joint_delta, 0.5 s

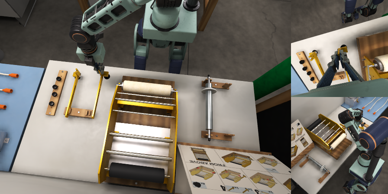R joints -8 39 -66 119 47 53 -84, 323 -292 122, 0 -1 -100, 1 100 -1, 5. Torso joints 399. Base. Camera 699 -42 871, -33 -2 -94, -10 100 1

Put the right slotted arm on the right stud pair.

R367462468586498459560495 B500500500
